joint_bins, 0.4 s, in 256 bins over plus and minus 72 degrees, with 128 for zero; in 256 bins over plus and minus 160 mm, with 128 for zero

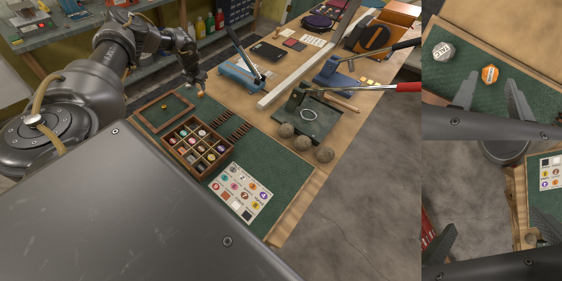R joints 130 36 -86 143 -78 41 -157, 325 -209 415, 0 0 -100, 0 100 0, 110. L joints 86 52 -121 58 -41 7 -63, 624 597 81, 33 8 -94, 23 -97 0, 41. Torso joints 882. Base. Head 42 55. Camera 103 48 687, 42 38 -82, 67 -74 0

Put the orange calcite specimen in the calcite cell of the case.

128 128 128 129 128 128 129 255 116 121 129 114 136 133 127 96 128 128 128 128 128 128
